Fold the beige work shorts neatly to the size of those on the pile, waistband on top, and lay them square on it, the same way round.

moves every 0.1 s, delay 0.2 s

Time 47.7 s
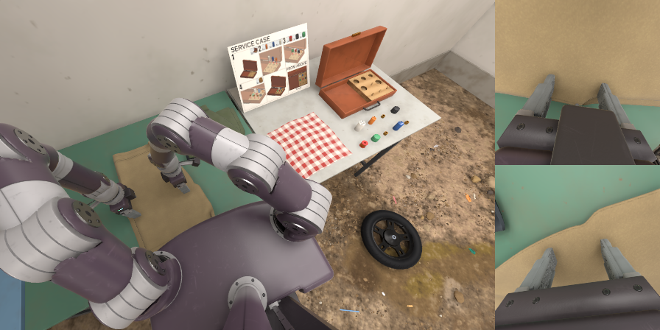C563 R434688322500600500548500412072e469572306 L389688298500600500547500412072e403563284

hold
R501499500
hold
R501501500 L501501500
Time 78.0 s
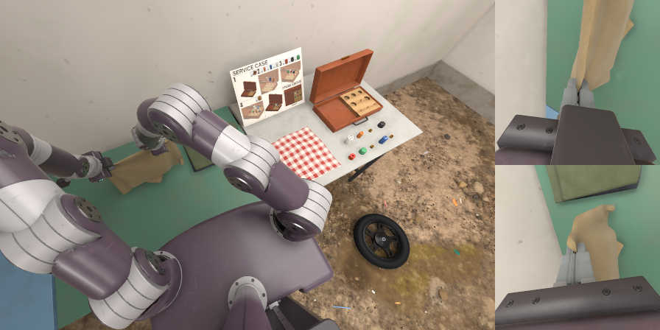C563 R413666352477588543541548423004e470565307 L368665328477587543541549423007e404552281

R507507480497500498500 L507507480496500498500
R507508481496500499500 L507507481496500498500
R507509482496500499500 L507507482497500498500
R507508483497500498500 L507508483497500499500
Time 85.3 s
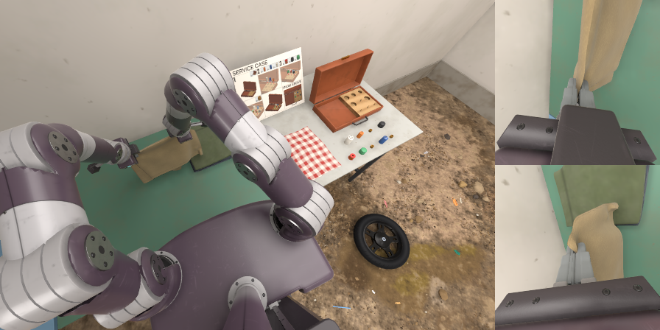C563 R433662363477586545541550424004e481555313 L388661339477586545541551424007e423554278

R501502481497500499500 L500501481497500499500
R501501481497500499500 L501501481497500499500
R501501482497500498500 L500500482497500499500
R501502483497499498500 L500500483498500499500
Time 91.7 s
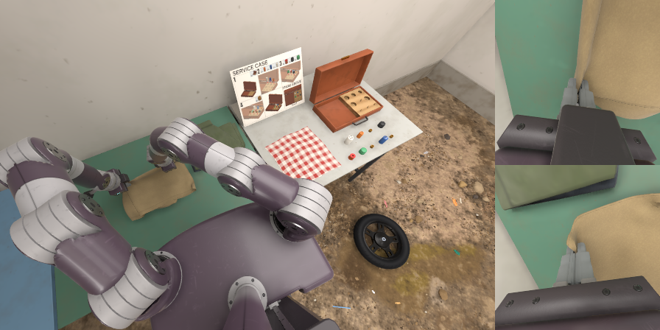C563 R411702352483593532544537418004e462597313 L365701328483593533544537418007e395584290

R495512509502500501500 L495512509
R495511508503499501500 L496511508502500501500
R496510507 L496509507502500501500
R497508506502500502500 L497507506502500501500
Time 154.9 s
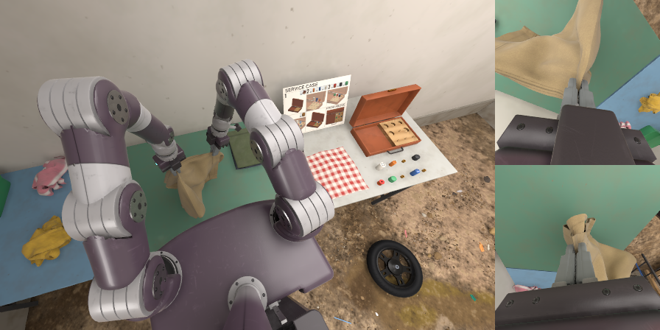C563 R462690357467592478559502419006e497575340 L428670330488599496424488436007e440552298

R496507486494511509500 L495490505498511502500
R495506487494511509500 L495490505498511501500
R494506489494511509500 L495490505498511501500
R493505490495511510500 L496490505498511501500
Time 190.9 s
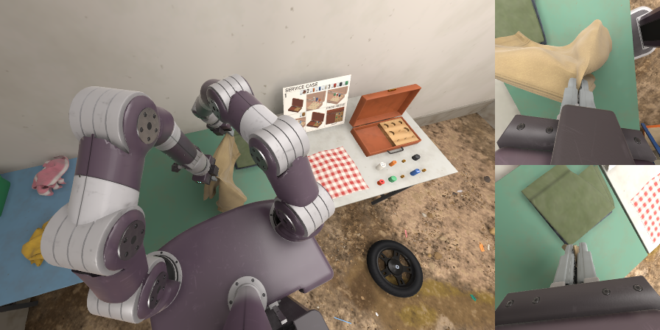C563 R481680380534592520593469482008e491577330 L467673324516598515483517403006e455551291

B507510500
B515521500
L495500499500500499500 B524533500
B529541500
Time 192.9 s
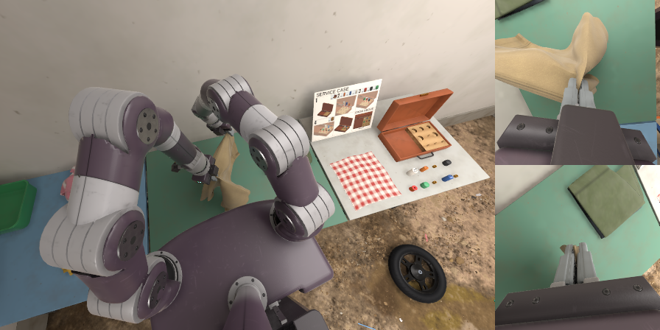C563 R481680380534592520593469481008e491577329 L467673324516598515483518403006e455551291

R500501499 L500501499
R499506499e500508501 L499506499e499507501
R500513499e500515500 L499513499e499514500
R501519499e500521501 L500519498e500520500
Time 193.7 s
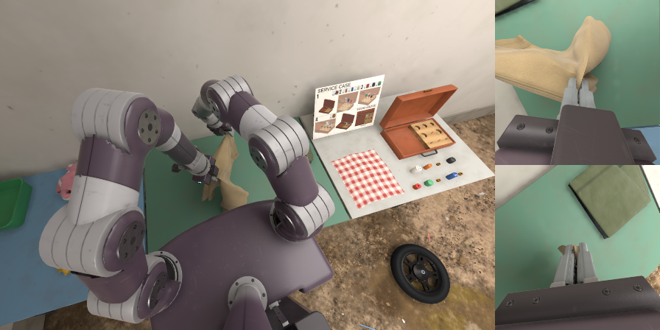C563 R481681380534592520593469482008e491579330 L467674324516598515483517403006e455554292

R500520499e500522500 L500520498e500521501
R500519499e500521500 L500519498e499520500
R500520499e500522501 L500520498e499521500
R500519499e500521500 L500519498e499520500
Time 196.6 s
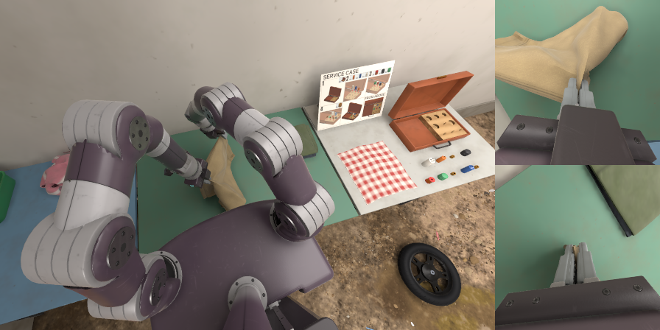C563 R470686379532592521594471483008e485584329 L458679322517597515485518403006e447558290

R477515496500498503500 L479517493499498500500
R476517496501498504500 L480519493499498499500
R477519496501499505500 L480520493500499499500
R477519496501499505500 L481521493500498499500
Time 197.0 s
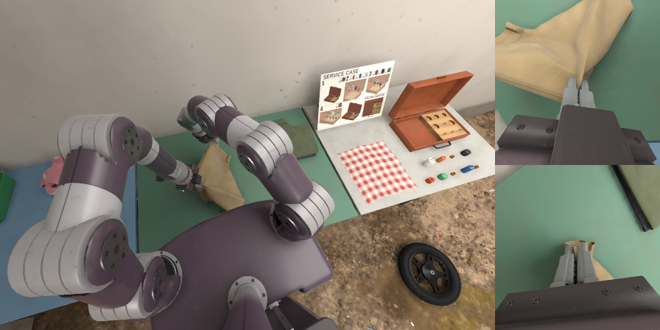C563 R459693377527594522596476485008e480592328 L447688320518597515487517402006e440565289

R477520496501498504500 L481522493
R479519496501498504500 L482521494499498500500
R487512497 L489513495
hold
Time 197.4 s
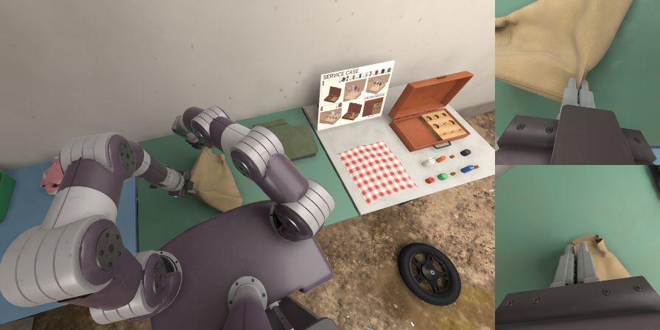C563 R450702375522595523597480486008e476602326 L440696318519597515489517402006e434575287

hold
R502498500500500501500
L501499498500500500500
hold
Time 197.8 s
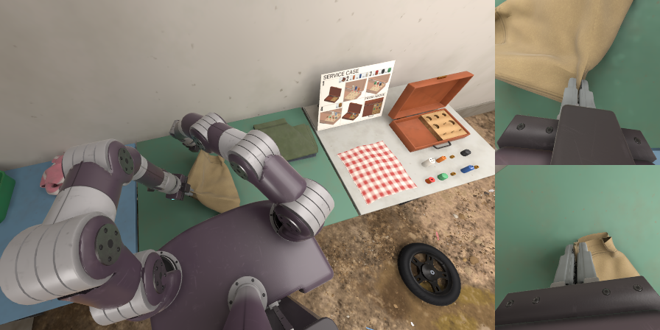C563 R448704374521595524597482487008e476603326 L438698317519597515490517402006e433576286

hold
R492507498501499502500 L493509496499499500500
R482515496501498504500 L485518494499499499500
R478518495501498504500 L482520493500499499500
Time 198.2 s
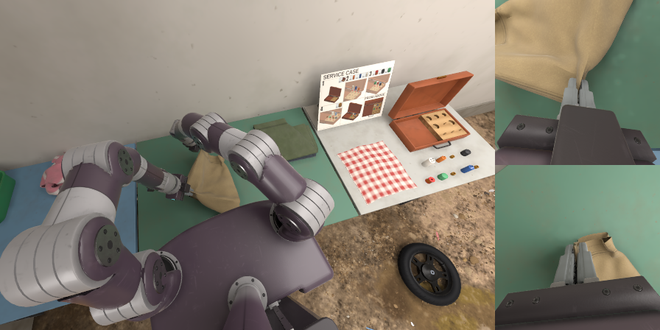C563 R447704374520595524598483487008e475605326 L437699317519597515490517402006e432578286

R478517495501499504500 L482519493500498499500
R480515495501499504500 L483519493
R482514495501499504500 L485517493
R483514496501499503500 L486516494499499500500
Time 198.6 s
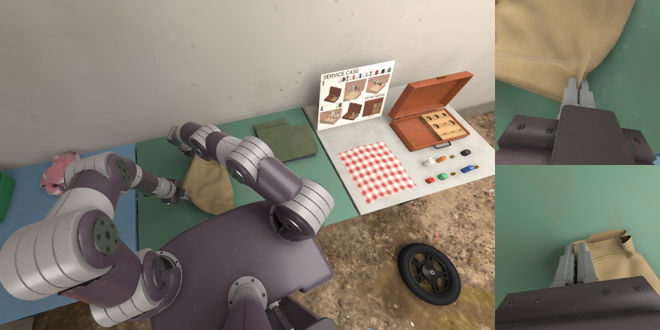C563 R438712372514596525599489488008e473616323 L430708315521596515492517402006e427588283

R484512496501499503500 L487515494499498500500
R486510496501499503500 L489513495
R489508497501499503500 L491510495500499500500
R495504498e500509498 L495505497
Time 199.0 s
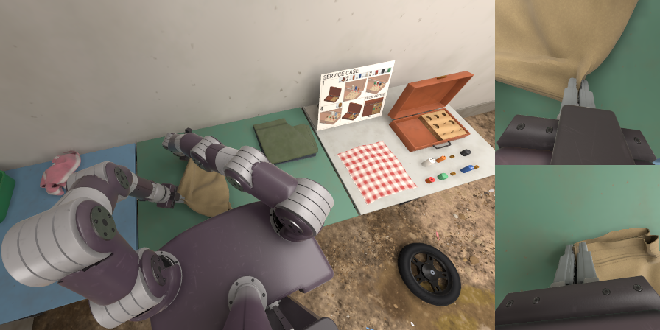C563 R430718370510596526599493490008e472627320 L423715312522596515494517402007e422595282

Re500501500 L499502498
R501499500
hold
hold
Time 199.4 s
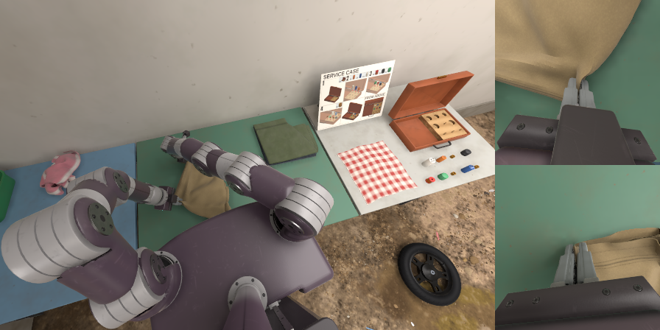C563 R427720369508596527599494490008e471629320 L421717312522596516494517402007e421596281

hold
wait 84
R501499500500500500516 L501501499500500501517
hold
hold
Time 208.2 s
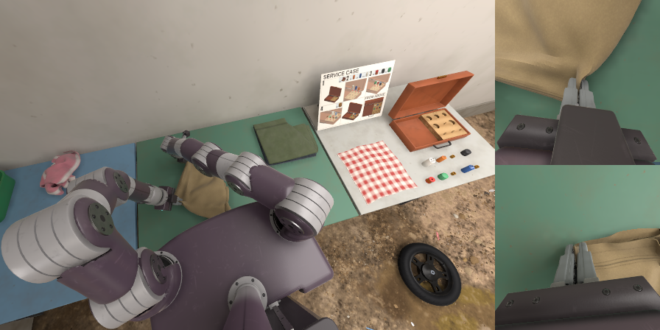C563 R427720369508596527599494490009e472629320 L421717312522596516494517402007e422597281

L501499499
R502499499500500501512 L501499499500500500512
R502498499 L501498499
R501496499500500500504 L501496500500500500504
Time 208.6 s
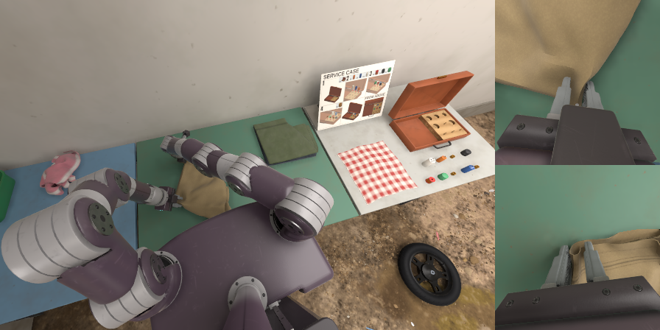C563 R427720370508596527599495490036e472629320 L421717311522596516494517402036e422597280

R499492497e496488501 L501487500
R498488495e492480503 L501475499
R498483494 L502470499
R500481494 L502471499499500500500
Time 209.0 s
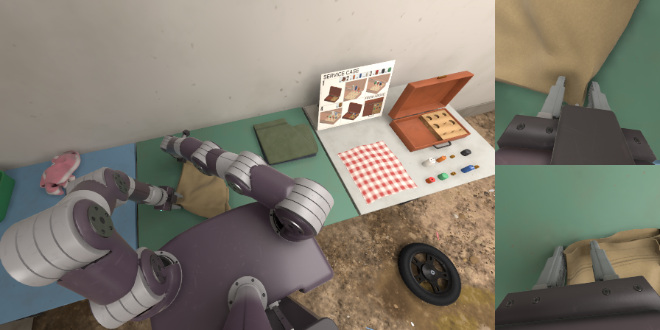C563 R427718369508596527599495490040e470624320 L421712311522596516494518402040e422592279

R501482495 L501476501499495499500
R502482495 L501482504498489499500
R505483495 L500486507497485499500
R508484496500500501510 L499487511498484499500
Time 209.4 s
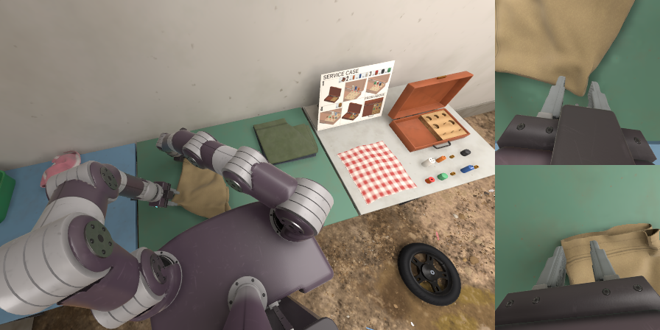C563 R426711367507596527599495490040e468612320 L421702312521596516500517401040e423582278

R514486498500500502500 L499489514498484499500
R521486501 L499490517498483499510
R526487502500500502500 L499492520498482499500
R528489502500500502512 L500494521497481499500
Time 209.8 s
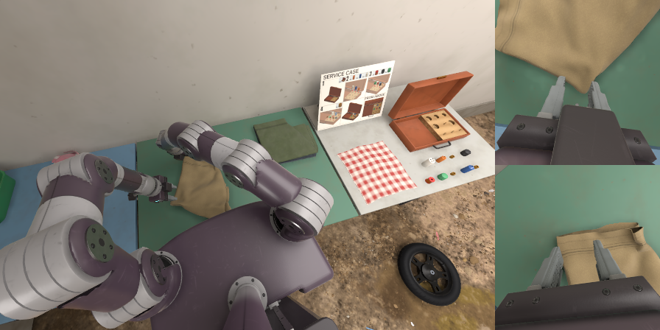C563 R430705366505596527599497490050e470600321 L420697318519597518525513404040e424578282

R528493501500500502500 L500495521497481498500
R526496499 L500497521498482497508
R525498498500500502500e507494502 L501499522499481497500e498501517
R524499496501499503500e515491501 L502499522499481496500e499500511
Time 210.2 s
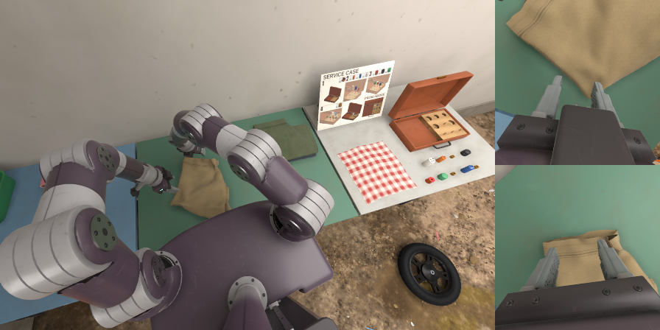C563 R443701367502596527600501491062e475589324 L419695328516597519554507416058e423577288

R523499495501499503500 L502500523498482496500
R522499494500499502500 L503500523498482496500
R521500495500499502500 L504501524499482496500
R521501494500499502500 L504502525499482496500
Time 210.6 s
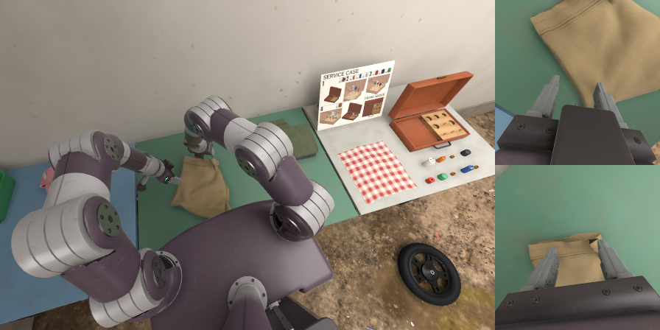C563 R453700365497596528600505492062e482585324 L420695339517596521576501435058e423579295

R519500493500500502500 L504502525499483496500e500508517
R517500493500500502500 L504503524499484496500
R516500494501500502500 L504504523499485497500
R513500494 L504505523499485497500
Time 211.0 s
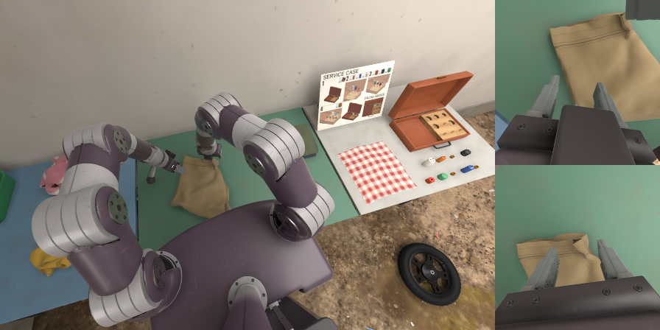C563 R461702362494596528599509493062e488584323 L421698350517596523590494458058e424583302

R509500496500499501500 L504505521499486497500
R504500498 L504505520499488497500
L504505519500489497500
L503505516500490498500
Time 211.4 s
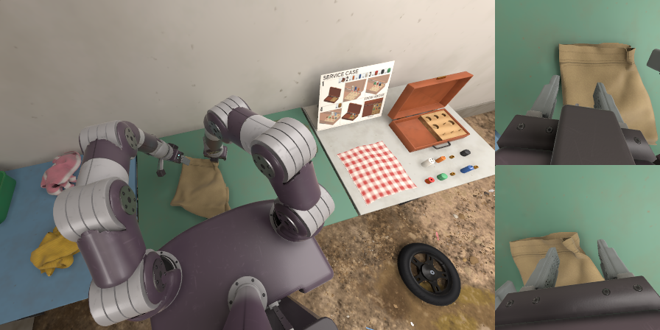C563 R465702361492596528599511494062e491584321 L422700359517596524596490476058e425588307

L502502509500494499500
hold
L501499499
hold
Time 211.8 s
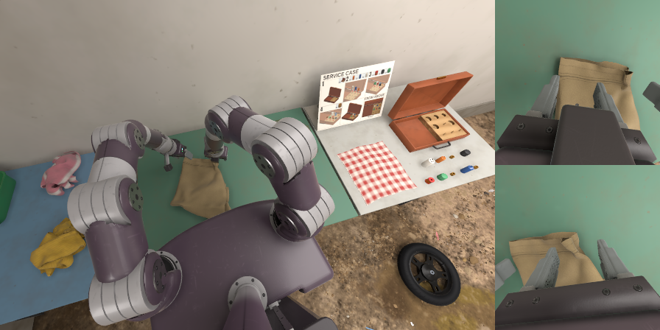C563 R465702361492596528599510494062e491584321 L424702365516595526598487487058e426591309

R500499499500500500497 L500500499500500500496
R497501500500501499500 L499502501
R493504500 L497504502501500500496
R490507500501502499500 L496507503
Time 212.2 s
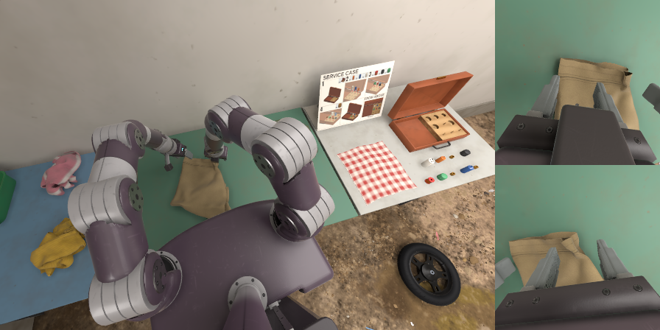C563 R464702361493596528599510493059e490584321 L423703365516595526598487487054e426592309

R489508500 L495509504501500501496
R489509500501502499500 L495510504501500501500
R490511500501502499500 L496511504
R492512500502502499500 L496512503502500501500
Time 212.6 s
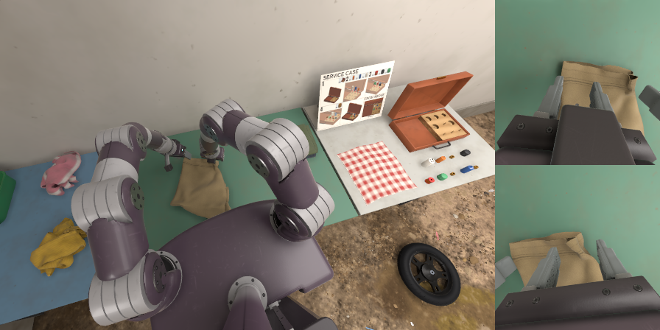C563 R459706362495595529599508490059e486589321 L421707367516595527598487487046e425597310

R495513500502503499497 L496512502
R498514499 L497513501
R500515499 L498513501501500500500
R502516500 L499513500
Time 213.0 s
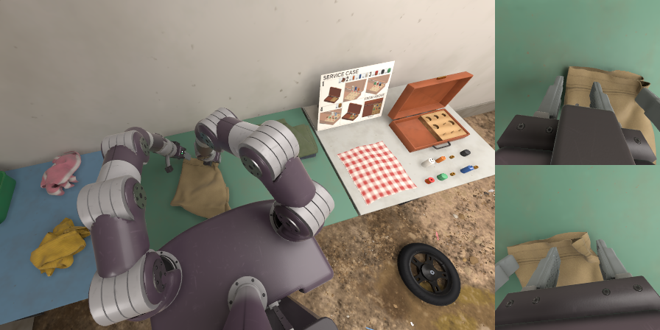C563 R457712362498595531599507487056e484596321 L420712368515595528598488487046e424604310

R503516500 L499513499
R504514499 L500512499
R505512498 L500511498
R506510498 L500509498
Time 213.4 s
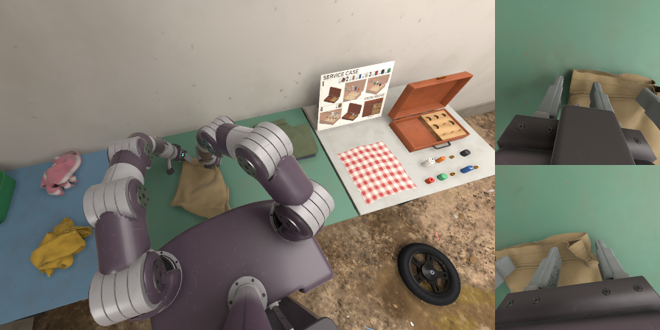C563 R458720362498595531599506487056e484603321 L419719368515595529598488487046e424610310

R505507499 L500508499
R504505498 L500505499
hold
hold
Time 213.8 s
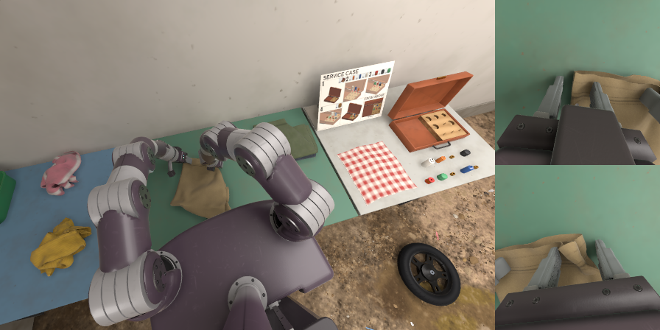C563 R459723362497595531599507488057e485607321 L418722369515595529598488487045e423614310

R501502500 L500503499
R501503500
R501503499
L500504499
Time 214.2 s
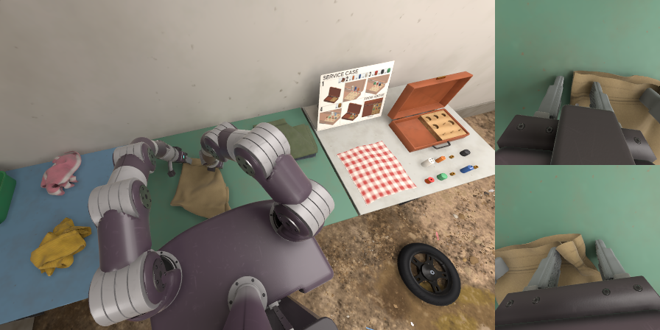C563 R459724362497595532599507488057e485607322 L418722369515595529598489487045e423614310

hold
hold
R500503500500500499493 L502503499500500499496
R499503500500500500486 L503503498500500498490
R498503500 L504503499
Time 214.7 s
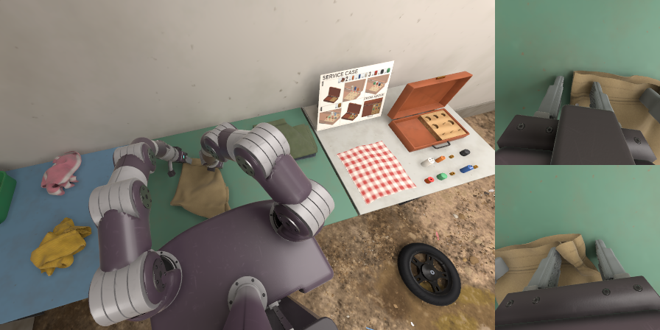C563 R459724362497595532599507488051e484607322 L418722369515594529598488487042e423614311

R499503499500499500490 L505503499500501498493
R498503499500499501490 L506503499500501497500
R500503499500500501493 L505502499500501497494
R499503500 L506503498499502496500
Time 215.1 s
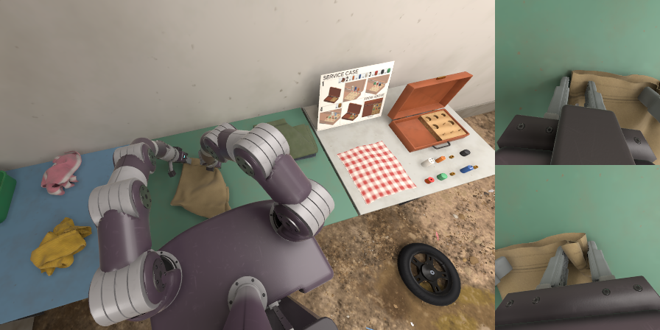C563 R457724363494595532599510488033e485608322 L419722369518594529598486486029e423615310

R499503499500499501492 L505502499499502496490
R498503500500498502500 L505502498500502495490
R499503500500499502492 L504502499500501495496
R498503500501499503500 L504502498500501496500
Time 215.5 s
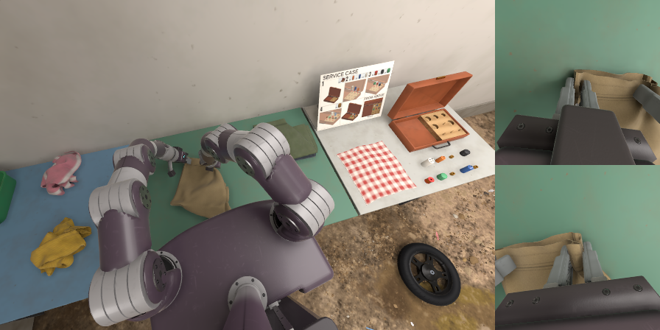C563 R455724363491594532599513489020e485608321 L421722369525593528596479484014e422616310

R499503499501498503493 L505502498500501498493
R499503499500499502493 L505502498
R500503500500500501500 L505502498
R500503500500500501495
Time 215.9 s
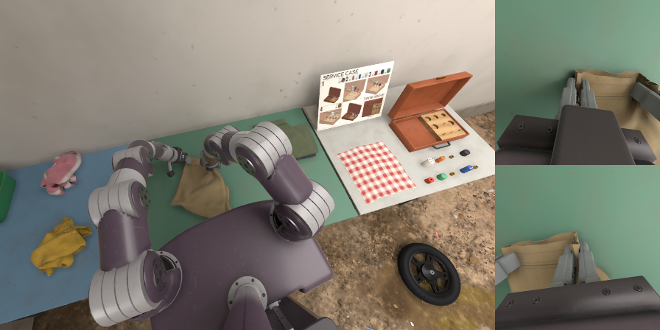C563 R454724363486593533598518491011e488609320 L422722368528592528596476483009e421617309

R500503499500500500495
hold
hold
hold
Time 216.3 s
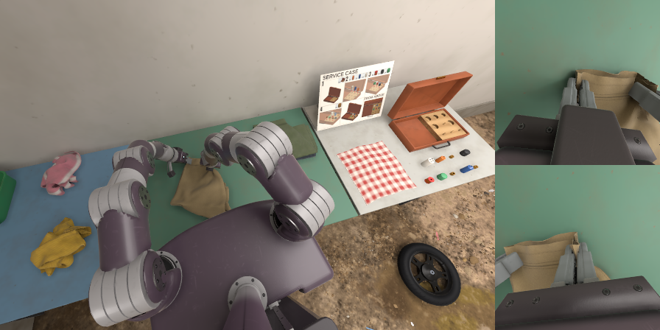C563 R454723363486593533598518491008e488609320 L423722368528592528596476483009e421617309

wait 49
R501496498 L502495498500501500500
R501489497501500500500 L502488496501502500500
R501483497503500501500 L501484496502502500500
R501480495503500501500 L501480495503502500500
R502478495503501500500 L502478494503502500500
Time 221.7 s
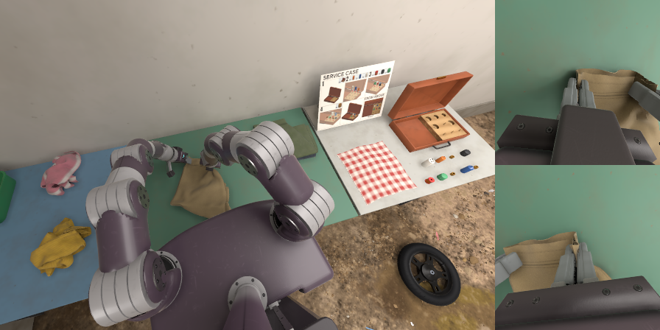C563 R455720361486593534598518491008e490606316 L423719367529592528595476481007e422612308

R502477495503501500500 L501478495502502500500
R502476496503500500500 L500477495503502500500
R503475496503499499500 L501475495504501500500
R503473495504498499500 L502474493504500500500
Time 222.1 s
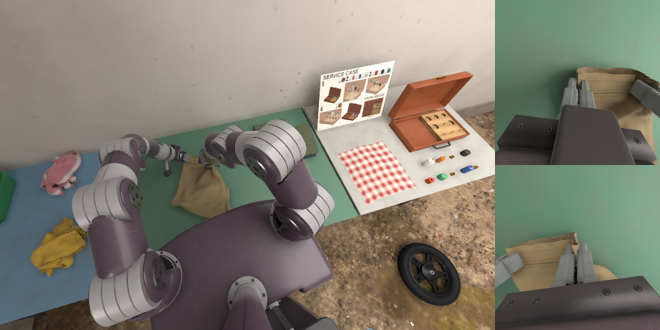C563 R455711360485591539598520492008e493598312 L423710365529590531595477477007e421602306

R503472494505498499500 L502473492504499500500
R503471494505498499500 L502472492504498499500
R503470494505497499500 L502472492505497499500
R503469495506497499500 L502471493505497499500
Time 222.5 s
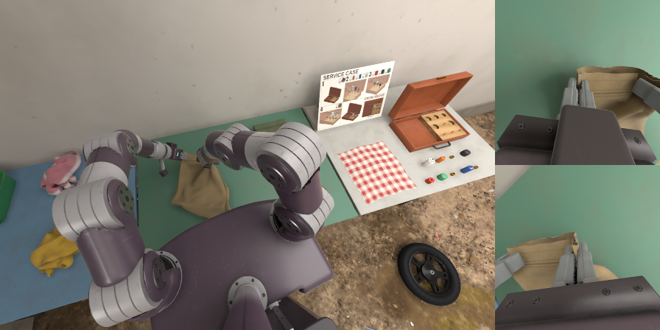C563 R456699358485588544598519496008e497590306 L424698363529588538595479477007e422590301

R503468496506497499500 L502470492505497499500
R503467497506496499500 L502469492505497499500
R502468498505496500500 L502470494505497500500
R501480499503498500500 L501481496503498500500
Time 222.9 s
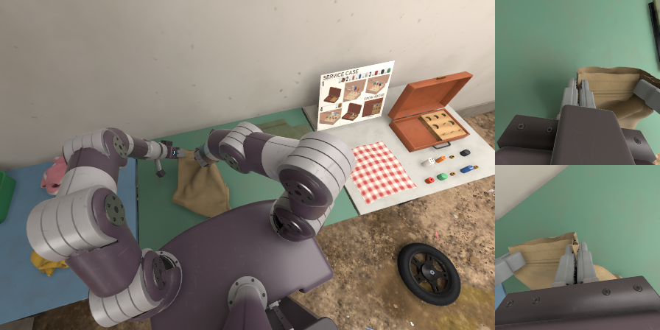C563 R457685357483584551598518502008e501580300 L425686359528584546596479480007e424579294

hold
L500499501
hold
hold
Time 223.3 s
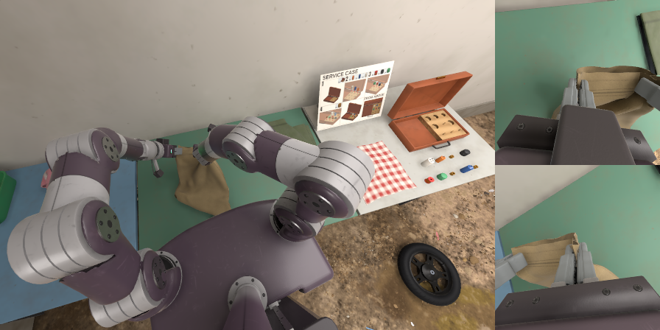C563 R456678357481582554598518506008e502576299 L425679358527582550596480481007e424576292

hold
R503499498 L501498498
R503499498 L501498499
hold
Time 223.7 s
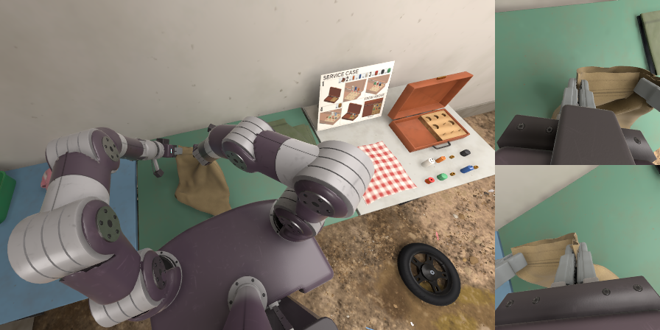C563 R457678356482582554598518506008e503576299 L425679358527582549596479481007e425576291

hold
hold
hold
R501497499 L500498498
R501491499501499500500 L501491497502499500500
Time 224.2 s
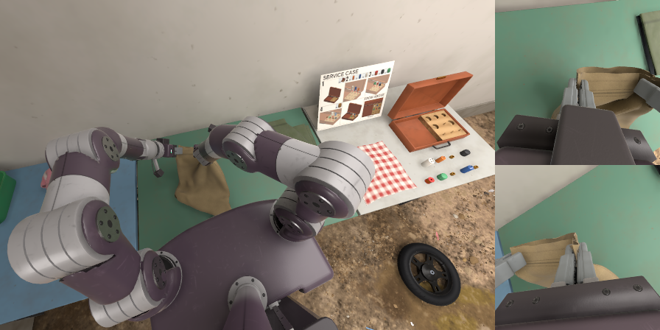C563 R457678356482582554598518506008e503576299 L425679358528582549596479481007e425576291

R501483499503498500500 L502484496503498500500
R501478499504497499500 L503480494503498500500
R501475499504497499500 L503478494503498500500
R501473500504497500500 L502475495504497500500
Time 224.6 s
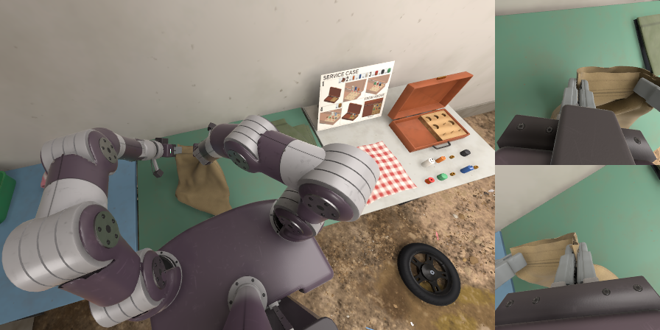C563 R457673356480581556598518508008e505572297 L425675357527581552596480482007e426571287

R500471500505497500500 L503473496504496500500
R500470500505496500500 L503471497504496500500
R500468500505496500500 L502470498505497500500
R500467502504495500500 L501468499505496500500
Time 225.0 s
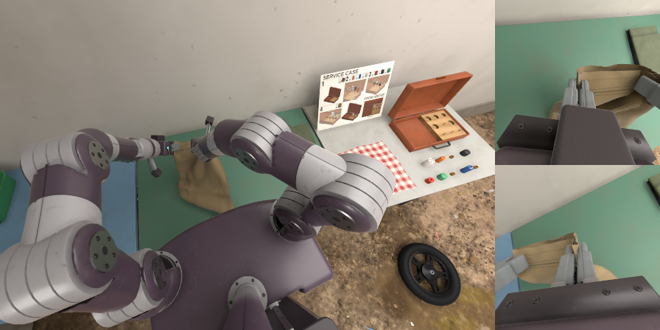C563 R457661356478577560597517515008e509565293 L426663356524578559597481486007e430564280

R499466505504494500500 L500467500504495500500
R500466509503494500500 L500466503503494500500
R500466512503494500500 L501465505503493500500
R500465515504494500500 L501464506503493501500
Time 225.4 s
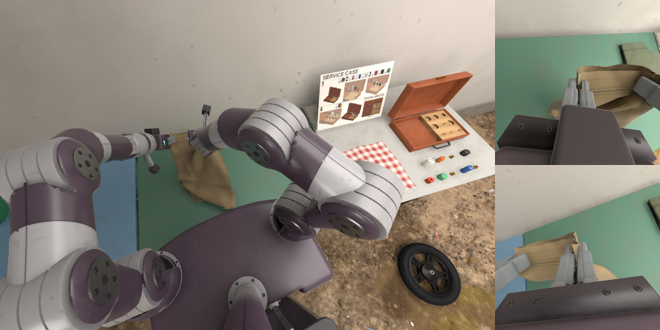C563 R456645359471573562595516525008e512554292 L426647356518573566598482493007e433556272

R500464517504493500500 L501464508503494501500
R501465518503493500500 L502464509503494501500
R501467519503494500500 L502465510503493500500
R501468519503494501500 L501466511503493500500
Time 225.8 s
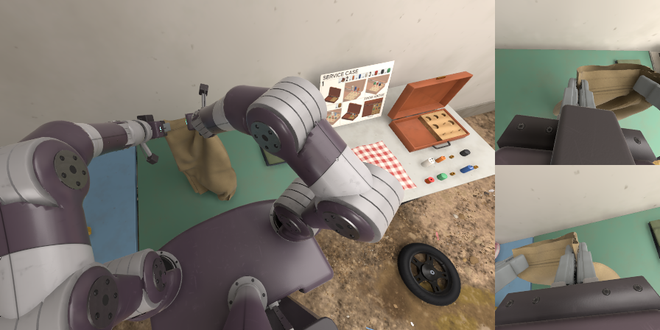C563 R455630367464569563592515536008e515546293 L426631360510570571599483503007e437547267

R501469518503494501500 L501468511503493501500
R502470518503494500500 L502470511503494501500
R502471519503494500500 L503470512502494501500
R502473519502495501500 L504472514502494501500
